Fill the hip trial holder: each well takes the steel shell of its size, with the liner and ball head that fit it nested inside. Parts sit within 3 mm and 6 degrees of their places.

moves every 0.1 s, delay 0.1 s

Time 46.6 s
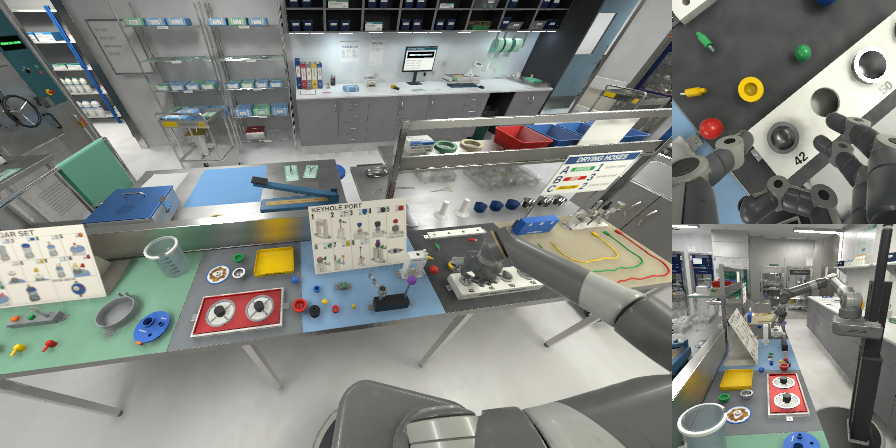C542 R635683379518595526582500443073t500451676i530558678m500547678r470475619e639590267

R495448500500493500500e493477489
R486449501500492501500e492477492
R473458502500491501500e492479496
R461469502500491500500e492483501
R451482503500492500500e493488507
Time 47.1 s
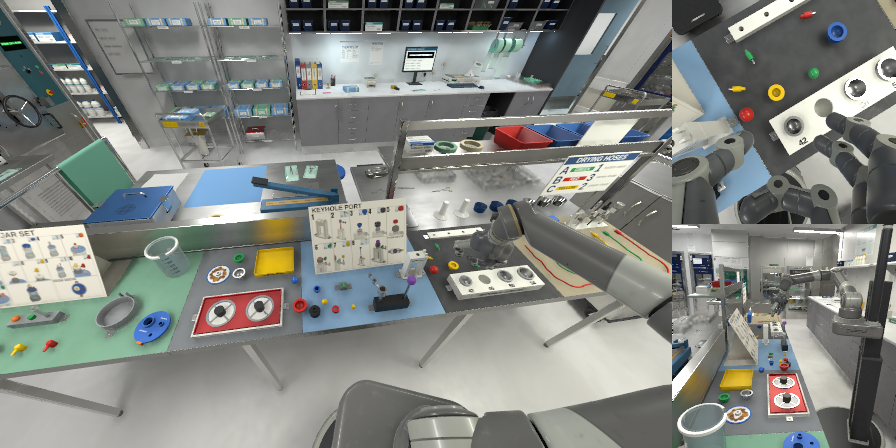C542 R627656379513594530590501457073t500451676i530558678m500547678r470475619e635578262

R446492504500492500500e495493511
R446498504501492500500e496496514
R446500503501492501500e496497516
R446500503500491501500e495498519
R445500503500491501500e494498522
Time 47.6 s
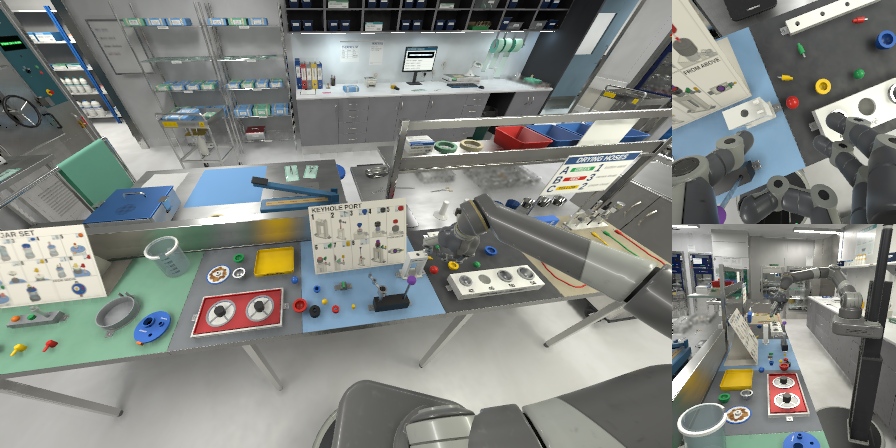C542 R597652381509594533596501471073t500451676i530558678m500547678r470475619e632574269

R445500503501492501500e493498523
R446500503501492500500e491498526
R446500503500491500500e490499528
R445500504500491501500
R445500504501491501500
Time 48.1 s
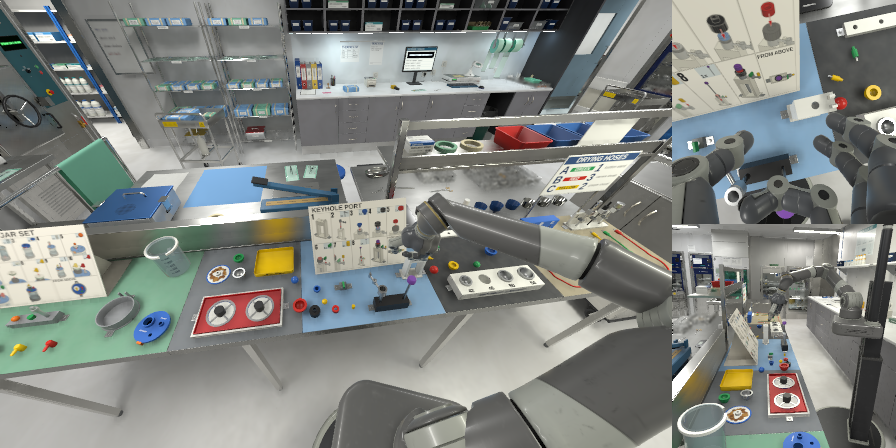C542 R570652383504594535599501486073t500451676i530558678m500547678r470475619e627572283

R446500503501492501500e484499531
R446500503501492501500e483501532
R446500503501491501500e479501533
R446500503501491500500e477500533
R446499503501492500500e475501533
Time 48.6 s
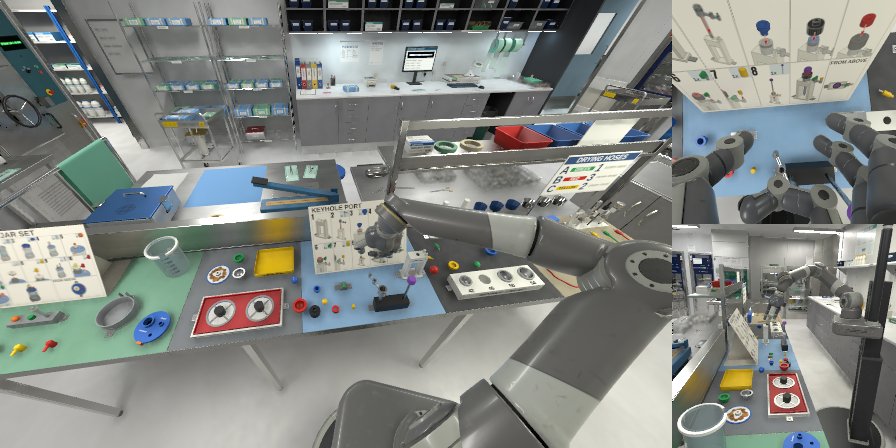C543 R536652385497593536600501504073t500451676i530558678m500547678r470475619e617571300

R445499503500492501500
R445500503500491501500
R446500503501491501500
R446500503501491501500e468504528
R446499503501492501500e466506528
